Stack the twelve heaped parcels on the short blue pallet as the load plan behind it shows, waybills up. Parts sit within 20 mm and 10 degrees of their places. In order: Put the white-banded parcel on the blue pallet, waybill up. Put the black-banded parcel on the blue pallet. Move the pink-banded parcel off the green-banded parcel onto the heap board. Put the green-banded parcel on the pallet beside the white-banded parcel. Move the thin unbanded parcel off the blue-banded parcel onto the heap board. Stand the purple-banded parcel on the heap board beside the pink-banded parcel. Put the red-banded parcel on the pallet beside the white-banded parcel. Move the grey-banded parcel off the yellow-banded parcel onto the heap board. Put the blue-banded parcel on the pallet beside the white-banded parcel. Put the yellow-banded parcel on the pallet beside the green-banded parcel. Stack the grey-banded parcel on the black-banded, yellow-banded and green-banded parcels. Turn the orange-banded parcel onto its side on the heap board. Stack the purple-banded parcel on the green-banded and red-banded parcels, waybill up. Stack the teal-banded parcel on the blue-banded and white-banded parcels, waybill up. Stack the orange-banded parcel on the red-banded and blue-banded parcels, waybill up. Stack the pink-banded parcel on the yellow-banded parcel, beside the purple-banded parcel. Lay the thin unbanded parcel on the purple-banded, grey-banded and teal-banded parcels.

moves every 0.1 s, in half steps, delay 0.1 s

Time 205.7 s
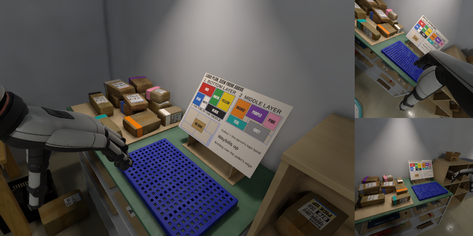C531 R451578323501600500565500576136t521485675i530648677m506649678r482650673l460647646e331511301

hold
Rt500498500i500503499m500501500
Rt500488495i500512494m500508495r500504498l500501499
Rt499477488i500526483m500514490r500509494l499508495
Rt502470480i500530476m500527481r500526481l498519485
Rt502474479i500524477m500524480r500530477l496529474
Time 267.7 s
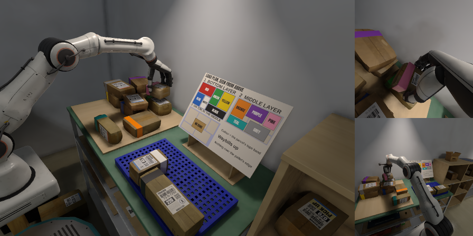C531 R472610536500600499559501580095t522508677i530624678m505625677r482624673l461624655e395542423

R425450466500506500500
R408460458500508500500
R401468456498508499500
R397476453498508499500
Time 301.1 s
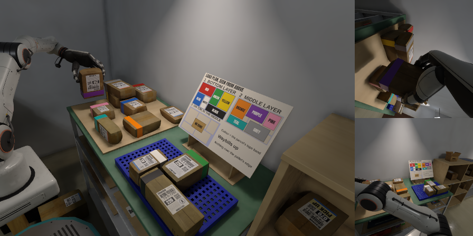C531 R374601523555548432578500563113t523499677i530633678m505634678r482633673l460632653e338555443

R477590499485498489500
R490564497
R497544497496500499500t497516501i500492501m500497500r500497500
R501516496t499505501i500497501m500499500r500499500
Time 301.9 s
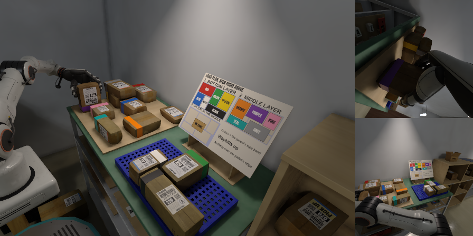C531 R368622523560533427577501564117t522496677i530635678m505635678r482634673l460633653e333572450

Rt501495500i500507500m500507500r500507500l501506497
Rt500488498m500512500r500513500l501513493
Rt499490498r500509500l501514492
Rt499496499i500505499r500506500l500514492
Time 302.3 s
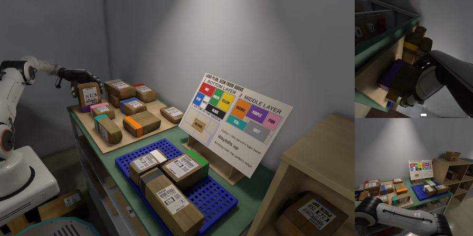C531 R369623523560534427577501564131t522490676i530642678m505643678r482643673l461637651e333572450

Ri500505499l499506497
Rl498502499
hold
hold
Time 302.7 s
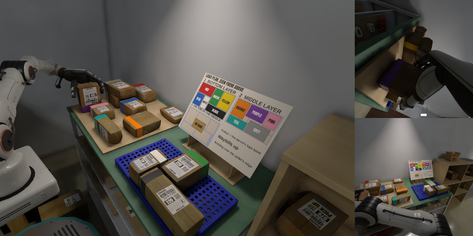C531 R369623523560534427577501564136t522485675i530647677m505648678r482649673l461648645e333572450

hold
hold
R501468498
R501436498
R501408498
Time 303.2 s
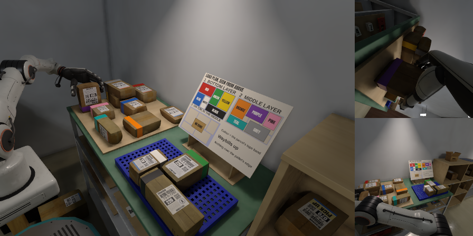C531 R369619523560533427577501564136t521486675i530647677m505648678r482649673l460647646e333572450

R503398499502500501500
R511410504507500504500
R524432512512500510500
R539462523518502516500
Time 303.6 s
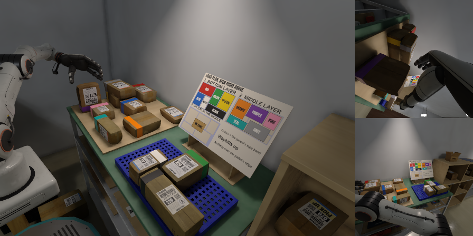C531 R370600525559538429577501564136t521486675i530647677m505648678r482649673l460647646e334565447

R553482531524502522500t500507501m500498500r500498500
R558494535528500524500t500508501i500494501m500495500r500495500l501496503
R560494536532500525500i500492501l501493504
R560496536532500525500m500495500r500495500
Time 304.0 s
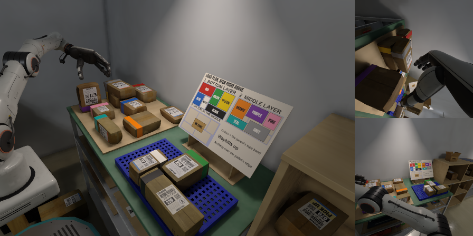C531 R380597532551558436577503564130t522493677i530643678m505645678r482645673l460645647e341562448

R559496538534500525500t500501500i500501500m501500500r500496500l500498501
R559496538534500525500t500505501i500499500m500499500l500499500
R558496535535500523500t500499500i500499500m500498500
R560500536535500523500m500497500l499501499
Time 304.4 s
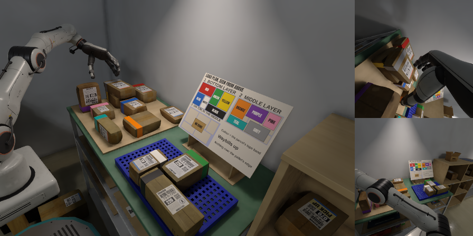C531 R393598541537579451577503564123t522496677i530640678m506643678r482641673l461638651e350556446

R560502536534500525500
R560504536534500525500
R562506536536500526500
R562508536536500526500
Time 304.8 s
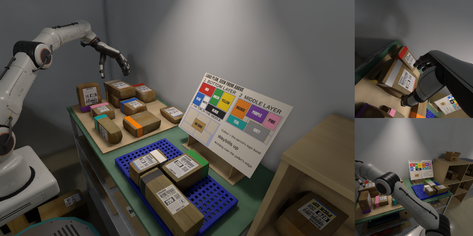C531 R405599551521593471577503564125t522493677i530639678m506640678r482641673l461635652e360550442

R563510534535502523500
R561510534535502523500
R561512534534502525500
R561510534534502525500
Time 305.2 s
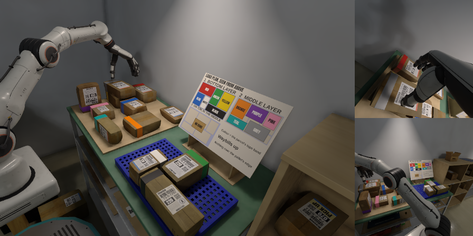C531 R417602560503600493576502565125t522493677i530639678m506640678r482641673l461635652e369547438

R561512534535502523500
R563514534535502523500
R561518534534502525500
R559530533532502525500
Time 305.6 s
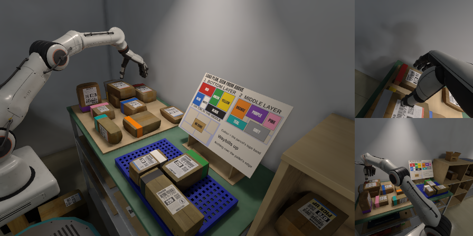C531 R428605569485598515576501565125t522493677i530639678m506640678r482640673l461635652e379548436

R554544530529504522500
R536558518521504513500
R520564509514504509500
R508540501
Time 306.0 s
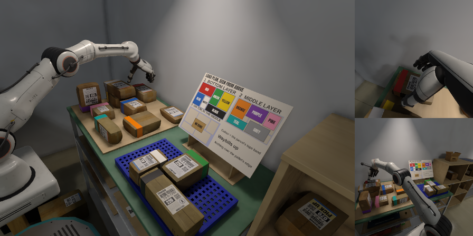C531 R437615576473591531576501564125t522493677i530639678m506640678r482640673l461635652e387553437

R503514497
hold
hold
hold
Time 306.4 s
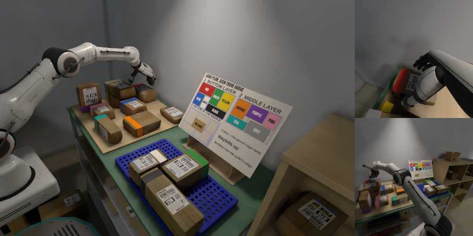C531 R438618576472590533577500564125t522493677i530639678m506640678r482640673l461635652e388553437

hold
R499498497
hold
R499498497
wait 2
R509512505500492500500t500499500i500502500m500501500r500501500l499506497
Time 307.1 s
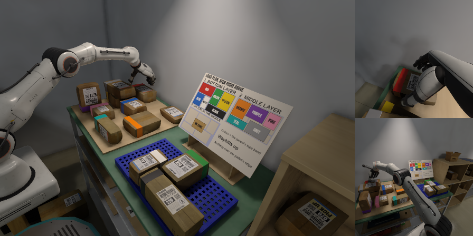C531 R438618576472590533577500564125t522493677i530639678m506640678r482640673l461635652e388553437

R517530512500486500500
R514556509t500499500l499506497
R506566502502498501500r500501500
R501556496
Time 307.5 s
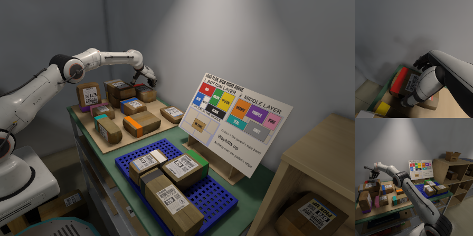C531 R440625578470590531573501568127t521492677i530642678m506641678r482641673l461637651e391561440

R501536496
R499520496
hold
Rl497503499
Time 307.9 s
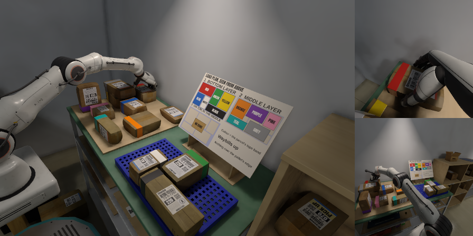C531 R440633578471590531573499569128t521492676i530641678m506641678r482642673l463639650e392563440

Rt500503500i500498500m500498500r500498500l497498501
Rt500509500i500492500m500492500r500492500l498499501
Rt500512500i500489500m500488500r500488500l499499501
Rt500499500i500489500m500488500r500488500
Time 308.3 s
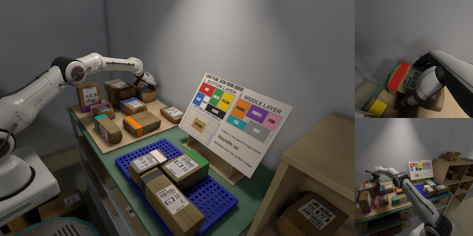C531 R440634578471591531573499569121t522495677i530638678m506638678r482639673l462639650e392563440

Rt500503501i500502500m500501500r500496500l499500500
Rt500510501i500501500m500503500l499499501
Rt500520502i500497501m500501500l499498501
Rt500524501i500492501m500496500l499499501
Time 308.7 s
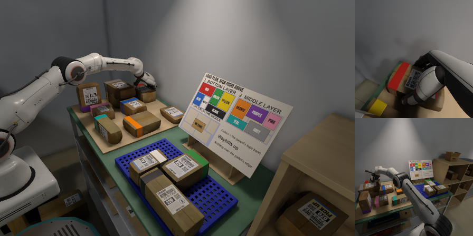C531 R440634578471590531573500569113t522497677i530633678m506632678r482629673l462640649e392563440

R501498498i500493501l499501500
R501484498t499520500i500492500m500496499r500498500l499498501
R499470496i500491500
R499456496m500495500r500497500l500499500
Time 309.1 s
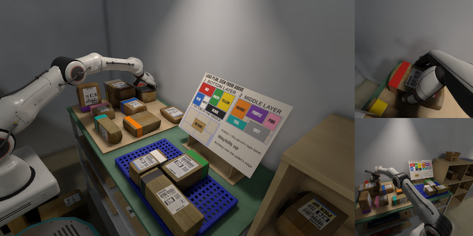C531 R440634578471590531573500568107t523503677i530632679m506631678r482630673l461642649e392562440

R501456496i500490501l501500500
R501470498l501506497
hold
Rl500498501
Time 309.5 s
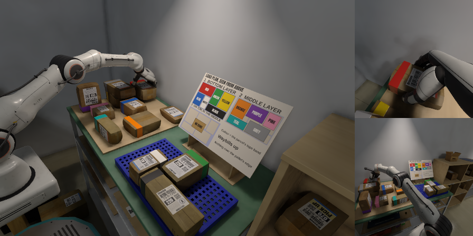C531 R440626578470590532573500568106t522504677i530631678m506631678r482630673l461643648e391561440

Rl499499501
R502492494
R505472483r500497500l499500500
R510446469l500501500
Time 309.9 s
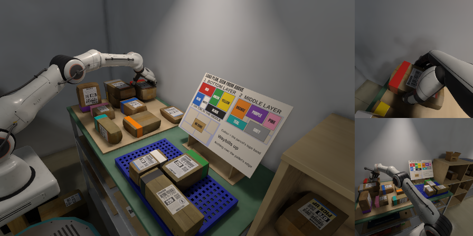C531 R440626578470590532573500568106t522504677i530631678m506631678r482630673l461643648e391561440

R516420457l500504498
R517410447l500501500
R518404443l500498501
R519406441l500499500
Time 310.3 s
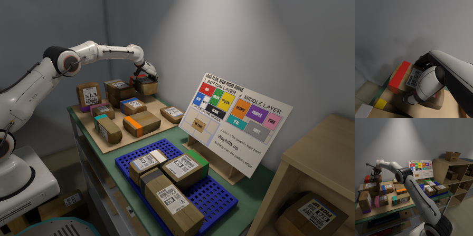C531 R443612570470590532573500568106t522504677i530631678m506631678r482630673l460645647e391550433

R522420429l500504498
R528438417
R532462405
R534480400
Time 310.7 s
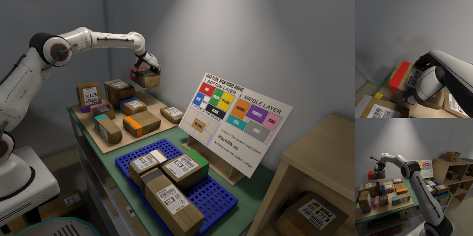C531 R448595556471590532573499568106t522504677i530631678m506631678r482630673l460647646e390537422

R535492396
R535496396
R535500396
R536502394
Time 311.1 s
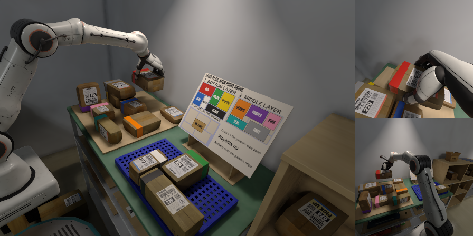C531 R455593534471590533573499568106t521504677i530631678m506631678r482630673l460648645e388527408

R535502396497500501500
R536504394
R535504396
R535506396
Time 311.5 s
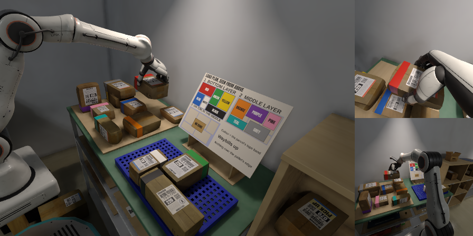C531 R463594512471590533574500568106t521504677i530631678m506631678r482630673l460648645e386521396

R535506396
R535506396t501518501l500499501
R537506396
R537506396500500500500
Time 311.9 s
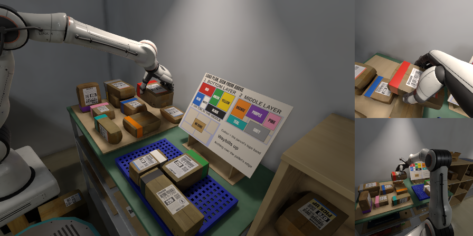C531 R471596490471590532574500568106t521504677i530631678m506631678r482630673l460648645e384518388

R535506396l500498501
R534508398497500501500
R534512398l499498501
R534512400
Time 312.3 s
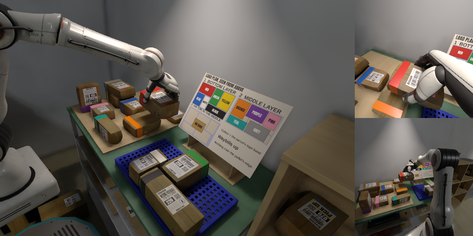C531 R479598468471590533574499567106t522504677i530631678m506631678r482630673l461643648e384517381

R535512396r500497500l500499501
R534512400
R534514398
R533514401t499518500l500501499
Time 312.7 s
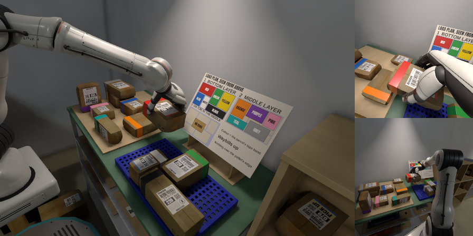C531 R486601446471590533574500567106t523503677i530631678m506631678r482630673l461641649e387517376

R529514415l499505497
R520516437500500500500l499507496
R510510468
Rl500504498
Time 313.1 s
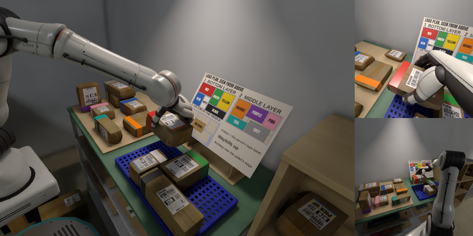C531 R493605428471590533574500567106t522504677i530631678m506631678r482630673l460645646e392519372

R497496501
hold
R498496499498500499500l500498501
hold
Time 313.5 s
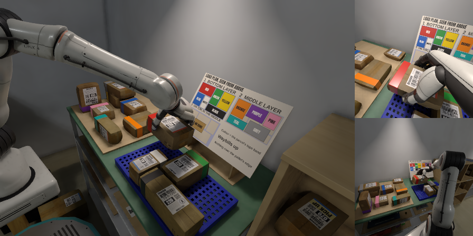C531 R493606427470590533574500567106t522504677i530631678m506631678r482630673l460649644e393519371

hold
Rl500501499
hold
R496496501
R495496503
hold
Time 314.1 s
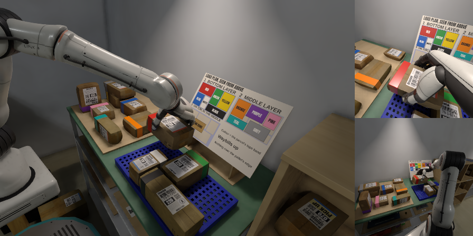C531 R493606427470590532574500567106t522504677i530631678m506631678r482630673l460648644e393519372

hold
hold
R497508497495502494500
R495524496490504491500
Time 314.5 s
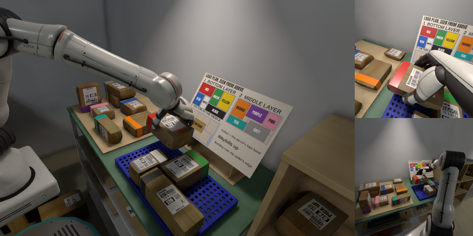C531 R493606427471590532574500567106t522504677i530631678m506631678r482630673l460648644e392519372

R492552498492502491500
R495576496
R497584491
R497572489
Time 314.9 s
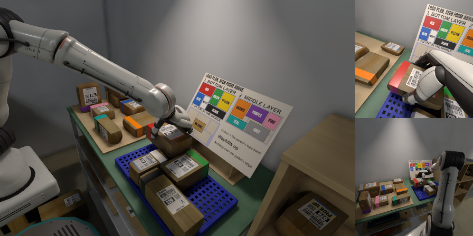C531 R493619426475593528575500566106t522504677i530631678m506631678r482630673l460648644e392519372

R497550491
R497532495t500513501i500493501m500496500
Rt500504500i500498500m500499500r500499500
R496500499t500499500i500501500m500501500r500501500
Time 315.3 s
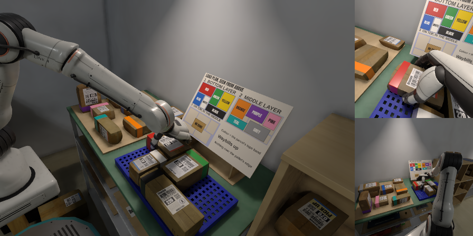C531 R493630425475593529575500566106t522503677i530631678m506631678r482630673l460648644e397521372

Rt500499500i500501500m500501500r500502500l500502499
Rt500499500i500502500m500502500r500502500l500503498
Rt500499500i500502500m500502500r500503500l500503498
Rt500495500i500506500m500506500r500507500l500506496
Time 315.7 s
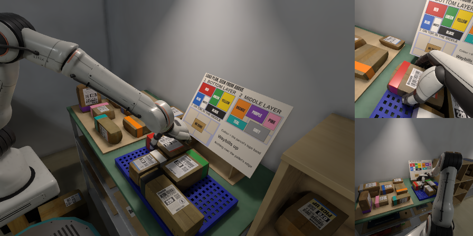C531 R492630425475593528575500566111t522501677i530634678m506633678r482632673l460651643e397521372

Rt500493500i500506500m500506500r500508500
Ri500503500l500502499
Rl500498501
Rl500496503
Rt499500500l500496503
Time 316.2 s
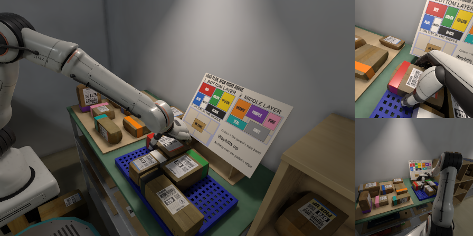C531 R492630425476593528575500566124t522494677i530639678m505639678r482640673l460655641e397521372

Rl500496503
Rl500496503
Rl500496502
R500494500l500496502
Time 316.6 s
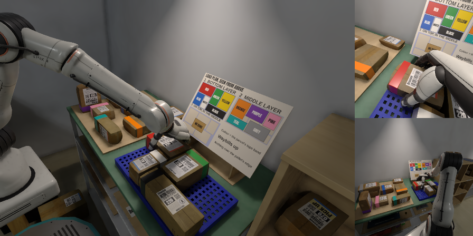C531 R492630425476593528575500566124t521494677i530639678m505639678r482640673l460650644e397521372

R500472500l500498501
R497446501
R491428510l499503499
R483428522l499502499
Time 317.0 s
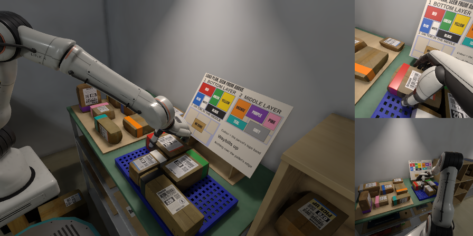C531 R493624425476593528575499566124t521493677i530639678m505639678r482640673l461642649e395520372

R466448548498498499500l499500500
R449470574t500498500i500502500m500502500r500502500l500499500
R439488586496498499500l500499501
R439490586
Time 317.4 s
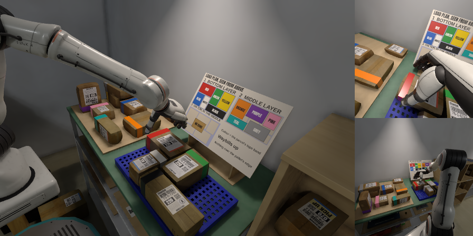C531 R486613435476593527575500567125t521493677i530640678m505640678r482641673l460643648e386516374

R439490588499498497500l500498501
R439490588499496497500l500499501
R437490587
R440490584499498497500
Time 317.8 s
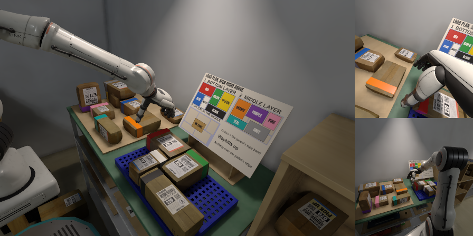C531 R473611454477594525574500568128t521491677i530641678m505641678r482642673l460641649e377514377

R439488588499498497500
R439488586
R439490586501498498500
R441490586499496497500
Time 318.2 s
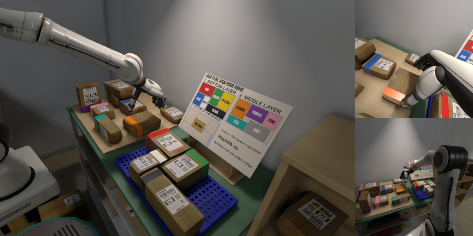C531 R460609473478595523573501569128t521491677i530641678m505641678r482642673l460642649e372513379

R441490586
R442488584501498498500
R440488584501498498500
R439490586499498497500
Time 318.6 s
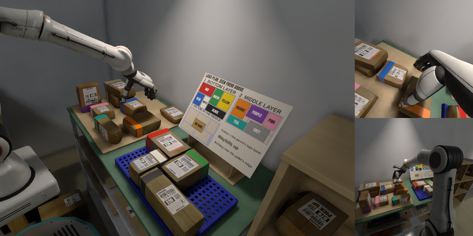C531 R447608492479596521571500570128t521491677i530641678m505641678r482642673l460642649e371513384

R442492584499498497500
R439488586501498498500
R439488586501498498500
R439488586501498498500
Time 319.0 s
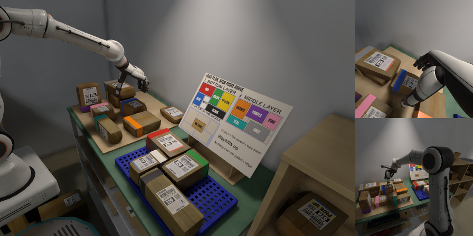C531 R434606511480596519570501571128t521491677i530641678m505641678r482642673l460642649e371515391

R439492586501498498500
R441492588501498498500
R441496586499498497500
R442500583
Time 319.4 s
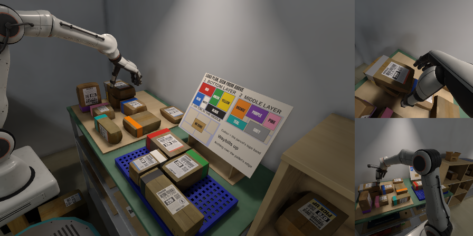C531 R421604531482597517569500572128t521491677i530641678m505641678r482642673l460642649e371518401

R451504568501498498500
R463504551
R481500528502498501500
R494498506
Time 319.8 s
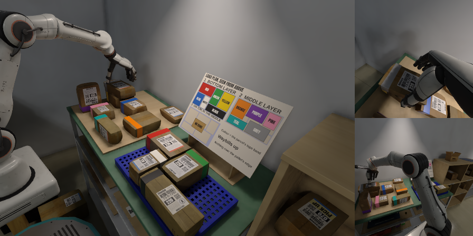C531 R410605546483597515568501573128t521491677i530641678m505641678r482642673l460642649e370524412

hold
hold
hold
hold
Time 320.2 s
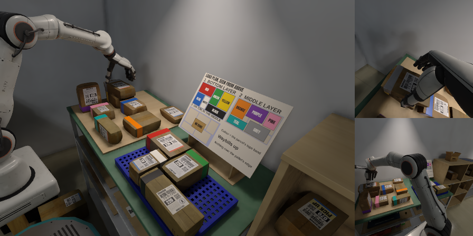C531 R409605548482597516568500573128t521491677i530641678m505641678r482642673l460642649e370524413

hold
R501498496
R502498494
hold
R501496496
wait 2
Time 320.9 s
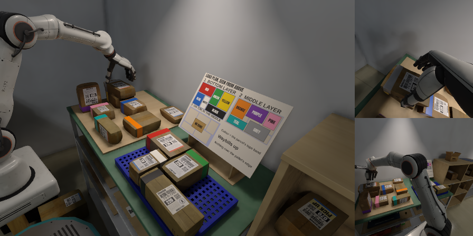C531 R410605547482597516568500573128t521491677i530641678m505641678r482642673l460642649e370524413

R499516502
R500534506500498500500
R501550504
R500552500
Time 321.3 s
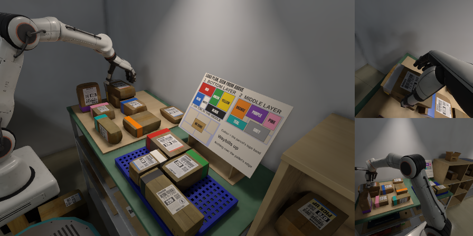C531 R410610549482597515567501574128t521491677i530641678m505641678r482642673l460642649e371525414

R499542496
R499528496
R501510496
hold
